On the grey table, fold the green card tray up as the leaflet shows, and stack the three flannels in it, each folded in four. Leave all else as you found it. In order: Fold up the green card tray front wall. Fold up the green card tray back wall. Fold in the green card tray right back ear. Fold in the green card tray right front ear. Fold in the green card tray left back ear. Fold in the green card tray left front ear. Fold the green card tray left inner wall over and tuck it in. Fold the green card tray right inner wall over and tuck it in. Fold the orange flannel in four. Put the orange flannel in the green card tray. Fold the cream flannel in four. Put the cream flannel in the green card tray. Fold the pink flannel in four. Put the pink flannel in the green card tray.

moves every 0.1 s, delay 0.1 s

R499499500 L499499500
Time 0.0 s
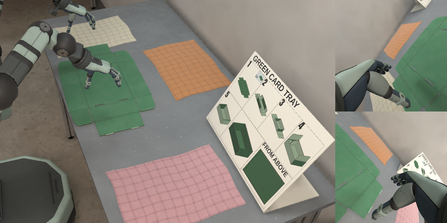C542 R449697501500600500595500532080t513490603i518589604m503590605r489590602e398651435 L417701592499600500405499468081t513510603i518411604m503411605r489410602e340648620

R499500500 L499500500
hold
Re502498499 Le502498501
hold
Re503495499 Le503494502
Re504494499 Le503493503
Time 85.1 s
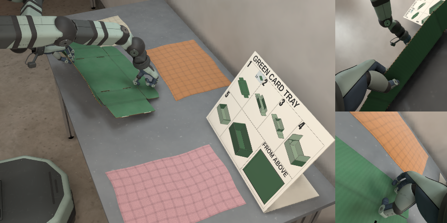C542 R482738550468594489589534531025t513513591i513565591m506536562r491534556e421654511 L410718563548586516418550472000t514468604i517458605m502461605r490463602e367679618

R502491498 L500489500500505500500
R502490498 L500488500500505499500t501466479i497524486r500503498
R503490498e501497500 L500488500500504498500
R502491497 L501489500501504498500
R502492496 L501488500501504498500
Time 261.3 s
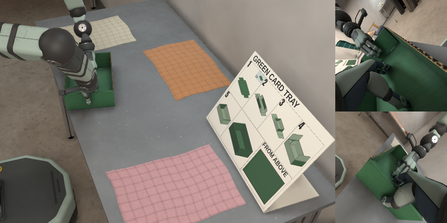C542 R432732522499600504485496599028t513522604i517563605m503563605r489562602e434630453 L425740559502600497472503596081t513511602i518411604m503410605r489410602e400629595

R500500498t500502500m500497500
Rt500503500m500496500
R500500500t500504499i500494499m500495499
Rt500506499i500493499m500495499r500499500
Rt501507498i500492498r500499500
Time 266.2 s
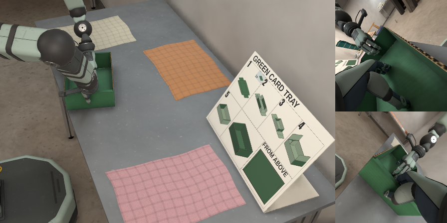C542 R432732521500600504485496599003t514534603i519549605m503550605r490551601e434630452 L425740559502600497472503596081t512512602i518411604m503411605r489410602e400629595

R499509501 Lt499494501
R499513501
R499515501 Lm501507502
R499516500 L498511503t500494501
R499515500
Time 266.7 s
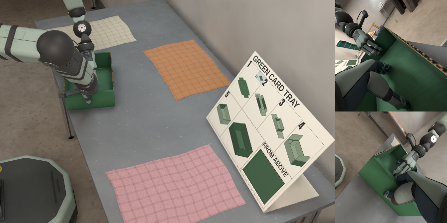C542 R432733521500600505485495599003t513532603i519547604m503548603r490550600e434631453 L425740559502600497472503596081t512512602i518411604m503411605r489410602e400629595

Lm501507502
R499515499 Lt501494501
R499515499
R499515499
R499515499
R499515499
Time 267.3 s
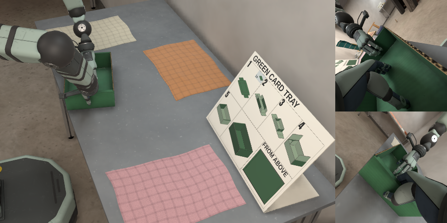C542 R432733521500600505485495599003t513532603i519547604m503548603r490549600e434632453 L425740559502600497472503596081t512511602i518411604m503411605r489410602e400629595

R499515499 Lm501507502
R499516499 Lt501494502
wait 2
Lt501494501
R499515499
Lm501505502
R499516499
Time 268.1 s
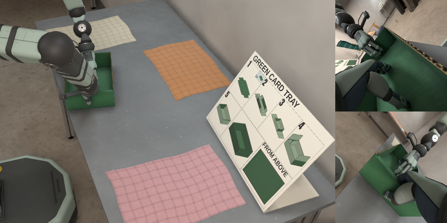C542 R432734521500600505485495599003t513532603i519547604m503548603r490549600e435632453 L425740559502600497472503596081t512511602i518411604m503411606r489410602e400629595

hold
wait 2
Lt501494502m500506501
hold
hold
Lt501494501m501505501
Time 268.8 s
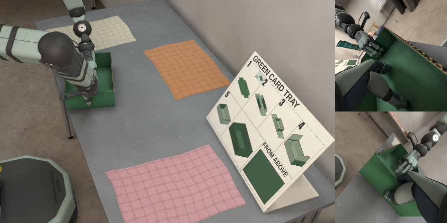C542 R432734521500600505485495599003t513532603i519547604m503548603r490549600e435633453 L425740559502600497472504596081t512512602i518411604m503411605r489410602e400629595

hold
hold
Lm501505502
hold
Lt501495501
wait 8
Lt502495501
Lm500506502
hold
hold
hold
hold
hold
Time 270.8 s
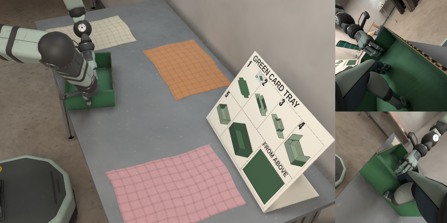C542 R432734521500600505485495599003t513532603i519547604m503548603r490549600e435633453 L425740559502600497472503596081t513511602i518411604m503410605r489410602e400629595

hold
R499512499 L497510502
R499509498 L497508502
R499507498 L498504502
R499504498 L498500501
R499502497 L497494501
R499500497 L497487501t500499501
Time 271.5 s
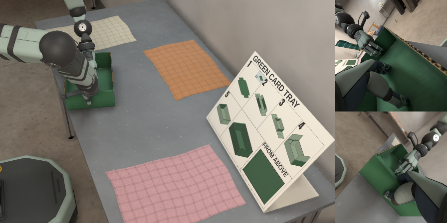C542 R432734521499600505485495599003t513532603i519548604m503548604r490550601e434632453 L425739560501600498472503596081t514507603i518411604m503414607r489410602e400627595

L498480500t499503501m500499499
L498477500m500495498
L498475500500498500500t499503500
L499475501500496501500
R500500500 L499474502500495501500
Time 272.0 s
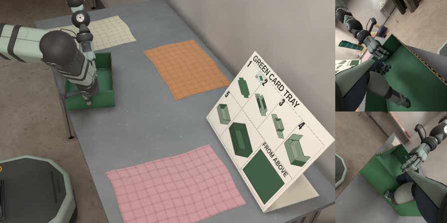C542 R432734520499600504485496599003t513533603i519548604m503549604r490550601e434631452 L425727560501600498469502595081t513511603i518411604m503411605r489410602e398615595

R501500501500499500500 L499475503500495501500
R503500502500498500500 L498477504500494500500
R504501502499497500500 L498480506500492501500
R506500503499496500500 L498485507500491501500
R508500504500495499500 L498491507500491500500
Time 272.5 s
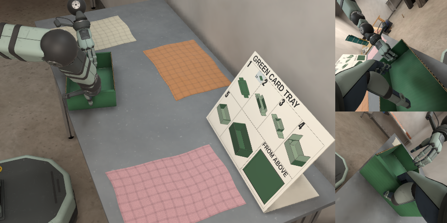C542 R435734521499600504481496598003t513533603i519548605m503549604r490550601e435631454 L425715562499600498457502590081t513511603i518411604m503411605r489410602e393604595

R509500504500495500500 L499494508500490500500
R508500504500495500500 L500495509500490500500
R508500504500495500500 L501495510501490500500
R508500504500495500500 L502495511501490500500
R509501504500495500500 L502495512500490500500
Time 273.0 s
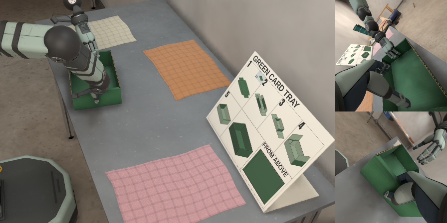C542 R439734523498600504472496596003t513533603i519548605m503549604r490550601e436631458 L425713566500600499443501582081t513511603i518411604m503411605r489410602e391601597

R509501504500495500500t505535477i497480489m501490495r500497500 L503496513500490499500
R509501504500495500500 L504497514500491499500
R508501503500496500500 L504498514500491500500
R507501503499496499500r500496499 L504498515500491500500
R505501502499497499500 L504498515500491500500
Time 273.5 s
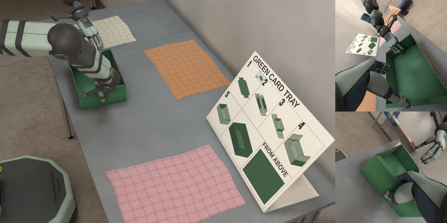C542 R445734525498600504464496593003t513533603i519548604m503548604r490549601e437632463 L428711574500600499428501570081t513511603i518411604m503411605r489410602e388599601

R503501501500498500500 L504499513500492500500
R502501500500498500500 L504499511500493500500
R501501500 L503499509500495500500
L502499508500496500500
L501500505
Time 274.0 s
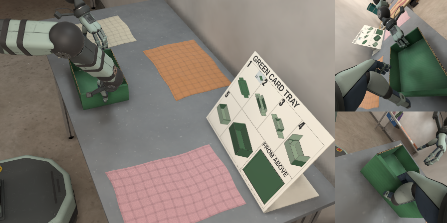C542 R446734525498600504461496592003t514532603i519548604m503548604r490548601e437632464 L430711580500600499421501561081t513511603i518411604m503411605r489410602e386599603

L501500503
L500500502500499499500
hold
hold
hold
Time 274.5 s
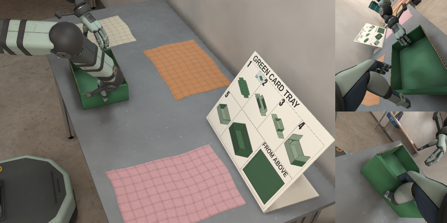C542 R446734525498600504461496592003t514532603i519548604m503548604r490548601e437632464 L430711581501600499420502559081t513511603i518411604m503411605r489410602e386599604

Rt502520491i498489495m500495497r500498499 Lt500492501i500503501m500504500r500503500
Rt500499500i500499500m500499500r500499500 Lt500491501i500507501m500507500r500507500
Ri500501500m500501500r500501500 Lt500492501i500510501m500505500r500509500
Lt500495500i500505500m500505500r500504500
Rt500501500i500501500m500501500r500502500 Lt500498500i500499500m500501500r500504500
Rt500500499i500501500m500501500r500502500 Lt500488501i500504501m500504501
Rt500496500i501505500m500505500r500505500 Lt499500500i500501500m500502500r500500499
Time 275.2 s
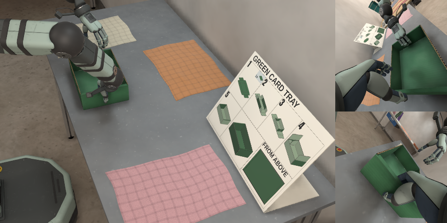C542 R446734525498600504461496592008t514530604i519550605m503550604r489550601e437632464 L430711581501600499420502559069t513500604i518419606m504418605r490419602e386599604

Rt499489500i500510500m500511501r500509501 Lt500496500r500501500
Rt499486501i499514500m500515501r500511501 Lt500505499i500500499m500502499
Rt499486501i499513501m500513501r500512501 Lm500501500
Rt500488501i499512501m500511501r500512500
Rt500489500i499510500m500510500r500512500
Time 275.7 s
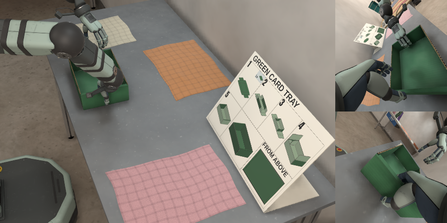C542 R446734525498600504461496592038t513515604i518566605m503566605r489564602e437632464 L430711581501600499420502559065t513499604i518422605m504421605r490421602e386599604

Rt500489500i499511500m500511500r500512500
Rt500490500i500509500m500509500r500509500
Ri500505500m500505500
Ri500501500m500501500
Rr500501500
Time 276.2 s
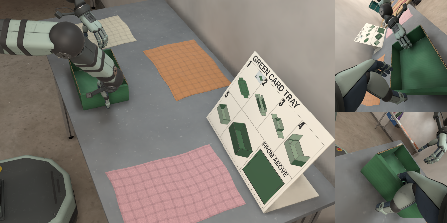C542 R446734525498600504461496592066t513500605i518579606m503579605r489578602e437632464 L430711581501600499420502559066t513500604i518422605m504421605r490421602e386599604

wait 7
R499497500
R499494500 L499499500501499500500
R499488500 L499497501501497500500
R499481500 L499495501500495500500
R499472500 L500494502500493500500
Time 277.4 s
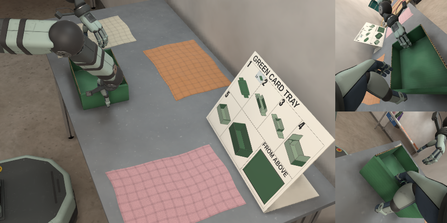C542 R446731525498600504461496592066t513500605i518579606m503579605r489579602e436628463 L430710581501600500418501557066t513500604i518422605m504421605r490421602e386598603

R500464500e495477490 L502492503500492500500
R502461501500503500500 L504491504500490500500
R505463502500507500500 L505491505500489500500
R509467503499512501500 L507490506500489500500
R512472504499516500500 L508491507500488500500
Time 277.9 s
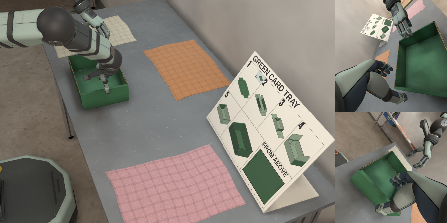C542 R447714526499600504465496594066t513500605i518579606m503579605r489579602e434618458 L432707583501600499410501544066t513500604i518422605m504421605r490421602e384594601

R514478505499518500500 L509491507500488500500
R516481506499519500500 L510491507500488500500
R518483507499519500500 L512491508500488500500
R519484508499519500500 L512491508501488500500
R520486508499519499500 L512492509501489500500
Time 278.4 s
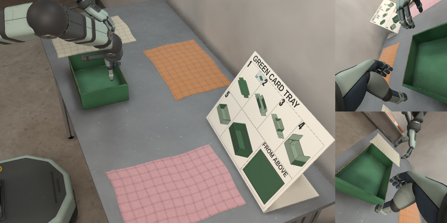C542 R456702529499600502501498600066t513500605i518579606m503579605r489579602e431611455 L439702588500600500402500521066t513500604i518422605m504421605r490421602e383590597

R522488508499519499500 L513492509500489500500
R523490508499519500500 L514492509500488500500
R522491509499519500500 L515492510500488500500
R522491509499519499500 L517491511500488499500
R522492509500518499500e503502512 L520491512500489499500
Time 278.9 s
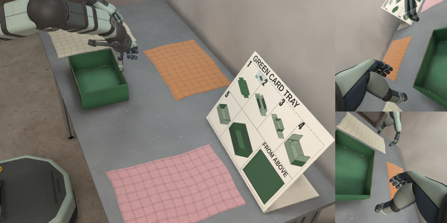C542 R469696533499600500535500594066t513500605i518579606m503579605r489579602e431609461 L447698593500600500400500500066t513500604i518422605m504421605r490421602e384590593

R523493509501518499500 L522492512501489500500
R525494509501519499500 L524493513501489500500
R527494510500519499500 L524494512500490499500
R527494510500519499500 L524494513500491499500
R527494511501519499500 L524494513500491499500
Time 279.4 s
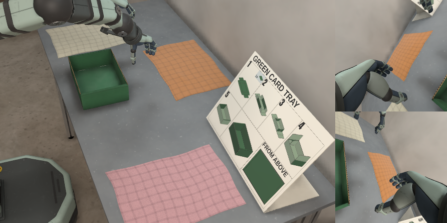C542 R483693538500600500565500576066t513500605i518579606m503579605r489579602e433610470 L460694599501600500402501480066t513500604i518422605m504421605r490421602e388593591

R529495511501519499500 L525493513500491499500
R529496510500518499500 L524494512500492499500
R528497510500517499500 L523495511501493499500
R525498509500515499500 L520496510501493499500
R520498508500512499500 L516496508500494499500
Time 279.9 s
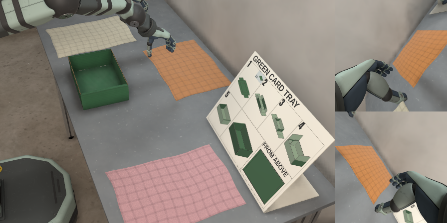C542 R499691544501600501586498550066t513500605i518579606m503579605r489579602e433615485 L473692606501600501406502466066t513500604i518422605m504421605r490421602e393600589

R514498505500509499500 L511497505500496499500
R508499503500506499500 L506498503
R504499501 L502498501500499500500
R501499500500501500500
R499499499 L499499500
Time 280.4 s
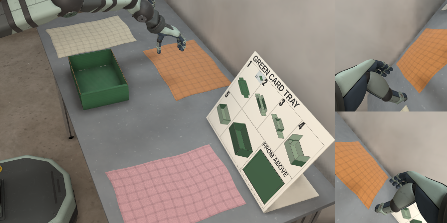C542 R505691546502600501592498540066t513500605i518579606m503579605r489579602e433618492 L478691608502600501408502460066t513500604i518422605m504421605r490421602e394603589

hold
hold
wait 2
R497498498
hold
hold
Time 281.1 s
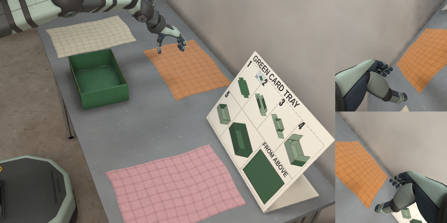C542 R505691546502600501592498539066t513500605i518579606m503579605r489579602e433618491 L478691609502600501408502460066t513500604i518422605m504421605r490421602e394603589

hold
B502500500
B508500500
B519500500
L501501500 B529500500
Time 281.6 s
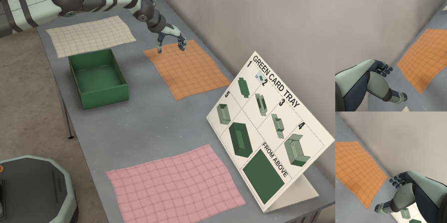C542 R506690546502600501592498539066t513500605i518579606m503579605r489579602e434618491 L479690609502600501408502460066t513500604i518422605m504421605r490421602e395603590

B537500500
B541500501
B541500501
B537500500
B531500500
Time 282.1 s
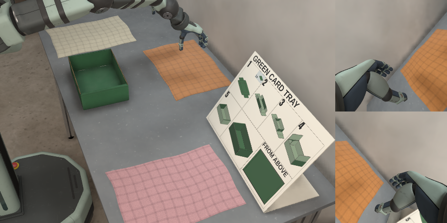C542 R528692554502600500592498540066t513500605i518579606m503579605r489579602e456618499 L501692617501600501408502460066t513500604i518422605m504421605r490421602e417603597

B521500500
R496498498 B510500500
hold
hold
hold
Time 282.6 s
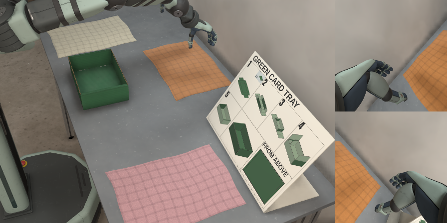C542 R533690555502600501592498540066t513500605i518579606m503579605r489579602e461617500 L505690618502600501408502460066t513500604i518422605m504421605r490421602e422602599

hold
hold
hold
hold
hold
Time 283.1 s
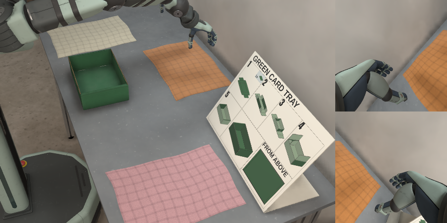C542 R533691556502600500592498540066t513500605i518579606m503579605r489579602e461618501 L506691618502600501408502460066t513500604i518422605m504421605r490421602e422603599

hold
hold
R499501500 L499501500
R499506500e500510503 L499506500e502510500
R498512499e500516503 L499512500e502517500
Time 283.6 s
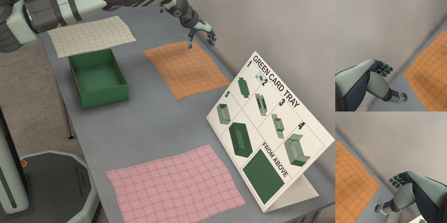C542 R533692556502600501592498540066t513500605i518579606m503579605r489579602e461619501 L506692618502600501408502460066t513500604i518422605m504421605r490421602e422604599

R498519499e500523503 L499519499e502524500
R499524499e501527503 L499524499e503527501
R499525500e501527503 L499524500e503527501
R499521500e500524503 L499521500e502525501
R498518500e500523503 L498519500e501524500
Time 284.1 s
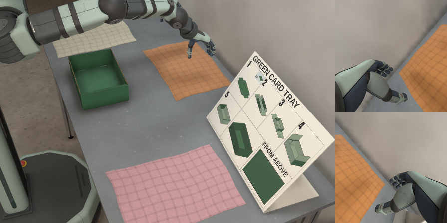C542 R533704555502600501592498540066t513500605i518579606m503579605r489579602e461630501 L506704618502600501408502460066t513500604i518422605m504421605r490421602e423615599

R498519499e500524502 L497520500e501525500
R498520499e500525502 L498520500e502525500
R499520499e500524503 L499520499e502525500
R499519499e500524503 L499520499e502525500
R499518500e500524503 L499519499e501525500
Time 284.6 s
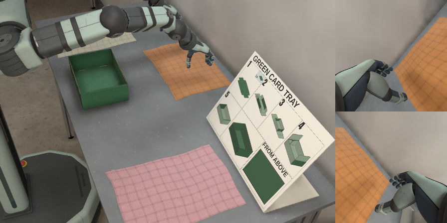C542 R533715555502600501592498540066t513500605i518579606m503579605r489579602e461642501 L506715618502600501408502460066t513500604i518422605m504421605r490421602e423627599

R498515500e499523502 L499515500e500523500
R498508500 L499508500
hold
hold
hold
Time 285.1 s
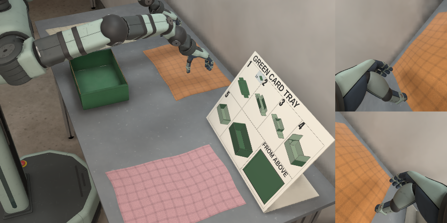C542 R533719556502600501592498540066t513500605i518579606m503579605r489579602e461646501 L506719618502600501408502460066t513500604i518422605m504421605r490421602e422632599

R499501499
hold
R500502500 L500502500
R502505500 L501506501
R505512501 L504514502
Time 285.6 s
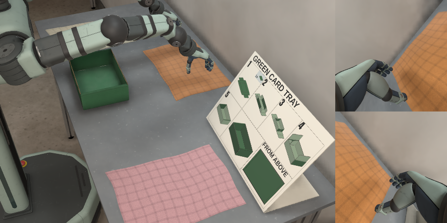C542 R534721556502600501592498540066t513500605i518579606m503579605r489579602e461648501 L506721618502600501408502460066t513500604i518422605m504421605r490421602e423633599

R508520502 L506523502
R507527502 L506529502
R503530501 L502531502500500499500
R500526500 L499526501
R498518499 L498519500
